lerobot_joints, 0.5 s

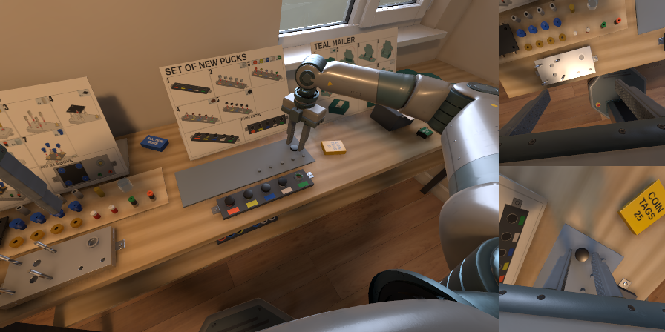R joints 78 53 -81 99 -97 90 -72, 609 -342 790, 0 0 -100, -89 -46 0, 39. L joints 110 63 -80 135 117 -102 77, 388 295 1015, 0 0 -100, 0 -100 0, 128. Torso joints 592. Camera 129 -23 1314, 62 -19 -76, -29 -96 0
{"right_j1.pos": 78.0, "right_j2.pos": 53.0, "right_j3.pos": -81.3, "right_j4.pos": 99.5, "right_j5.pos": -97.2, "right_j6.pos": 90.2, "right_j7.pos": -71.5, "right_grip.pos": 30, "left_j1.pos": 109.7, "left_j2.pos": 62.6, "left_j3.pos": -79.8, "left_j4.pos": 135.5, "left_j5.pos": 116.5, "left_j6.pos": -102.3, "left_j7.pos": 76.6, "left_grip.pos": 100, "t1.pos": 592.1}

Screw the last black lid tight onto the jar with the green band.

{"right_j1.pos": 77.1, "right_j2.pos": 52.9, "right_j3.pos": -81.6, "right_j4.pos": 99.3, "right_j5.pos": -98.0, "right_j6.pos": 89.3, "right_j7.pos": -71.6, "right_grip.pos": 30, "left_j1.pos": 109.7, "left_j2.pos": 62.7, "left_j3.pos": -79.8, "left_j4.pos": 135.5, "left_j5.pos": 116.5, "left_j6.pos": -102.3, "left_j7.pos": 76.6, "left_grip.pos": 100, "t1.pos": 592.1}
